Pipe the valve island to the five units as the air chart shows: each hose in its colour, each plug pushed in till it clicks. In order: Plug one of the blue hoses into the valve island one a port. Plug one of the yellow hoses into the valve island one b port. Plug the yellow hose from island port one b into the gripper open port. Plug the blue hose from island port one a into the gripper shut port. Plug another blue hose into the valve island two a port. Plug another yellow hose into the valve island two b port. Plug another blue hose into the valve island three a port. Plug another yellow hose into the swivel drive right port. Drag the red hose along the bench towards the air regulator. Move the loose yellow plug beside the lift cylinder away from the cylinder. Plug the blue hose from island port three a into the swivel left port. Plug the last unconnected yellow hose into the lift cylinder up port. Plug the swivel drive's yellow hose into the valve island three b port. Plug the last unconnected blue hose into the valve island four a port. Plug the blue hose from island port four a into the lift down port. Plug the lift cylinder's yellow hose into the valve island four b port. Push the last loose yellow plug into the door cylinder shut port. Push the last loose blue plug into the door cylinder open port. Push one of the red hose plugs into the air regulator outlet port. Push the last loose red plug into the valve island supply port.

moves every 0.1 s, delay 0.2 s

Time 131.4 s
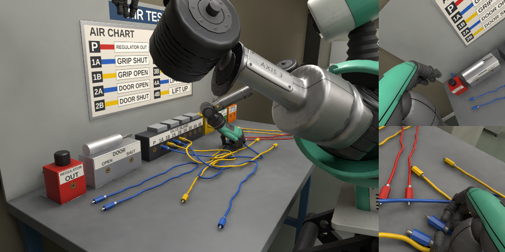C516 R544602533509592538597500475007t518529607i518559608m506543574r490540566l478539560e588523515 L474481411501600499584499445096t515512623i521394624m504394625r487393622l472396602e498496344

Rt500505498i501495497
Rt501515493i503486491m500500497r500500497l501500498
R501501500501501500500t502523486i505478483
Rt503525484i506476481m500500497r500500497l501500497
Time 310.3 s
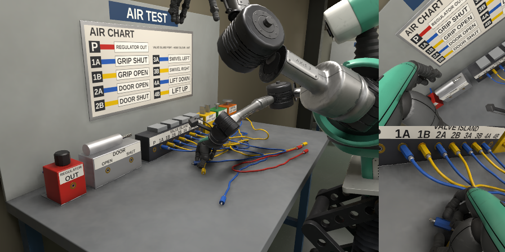C516 R504603482470595495485500599014t517526606i517567608m506543574r490540566l479539560e583543516 L501481451501600499583499444096t515512623i521394624m504394625r487393622l472396602e524496383

Rt499502500i500495500
R500500500500500501500t500503500i500501500
Rt500504500
R500500500500500501500t500504500
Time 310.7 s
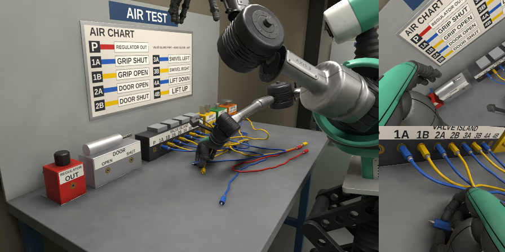C516 R504603482469595495485500599007t518530607i518561608m506543574r490540566l479539560e583543517 L501481451501600499583499444096t515512623i521394624m504394625r487393622l472396602e524496383

Rt500504500
R500499500500500501500t500502500
R500495500t500504497i501494497m500500499r500500499l500500499
R500489500t501512492i502486492m500500497r500500497l500500497
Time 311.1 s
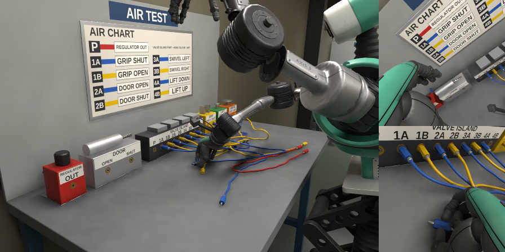C516 R504603482468595495485500599004t518534607i518563608m506544574r490540566l479539560e584543517 L501481451501600499583499444096t515512623i521394624m504394625r487393622l472396602e524496383

R500480499t502519487i504479487
R500474499t503521486i505480487m500500497r500500497l501500497
R500475500i504480487m500500497r500500497l501501497
R500480500m500500497r500500497
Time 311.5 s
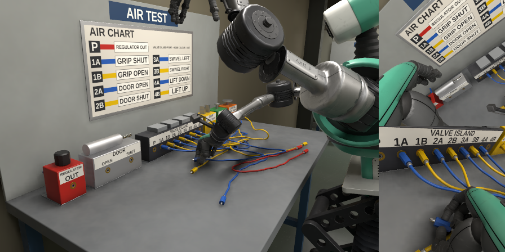C516 R504599482467594495485500599000t518536605i518560606m506544572r490540564l479539557e583541518 L501481451501600499583499444096t515512623i521394624m504394625r487393622l472396602e524496384

R500489500m500500497r500500497l500501498
R500496500i504479487m500500497r500500497l500500498
hold
Rm500500497r500501498l500501498
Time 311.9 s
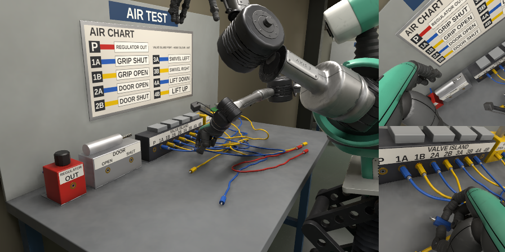C516 R504591482467594495485500599000t519538605i519560606m506544568r490540560l479540554e583537518 L501481451501600499583499444096t515512623i521394624m504394625r487393622l472396602e524496384

hold
hold
Rm500501498r499501499l500501499
R501499501
